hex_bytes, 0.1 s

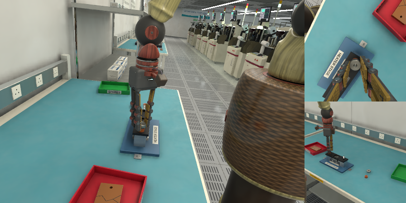R -1 308 566, 1 100 0, -83 0 -55, 27. Camera 1257, 4 38 92, 99 -11 0

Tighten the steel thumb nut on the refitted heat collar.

8098047FC7FD801915E44
